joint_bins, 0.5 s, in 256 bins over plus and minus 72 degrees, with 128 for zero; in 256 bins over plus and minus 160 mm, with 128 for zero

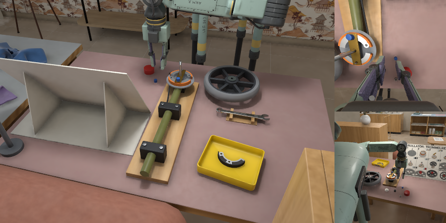R joints -2 108 79 106 69 95 92, 498 -372 903, 1 0 -100, -32 -95 -1, 26. Torso joints 565. Base. Camera 1403 -389 1459, -75 4 -66, 7 100 -3

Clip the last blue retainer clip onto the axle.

133 123 137 133 136 120 121 56 128 128 128 128
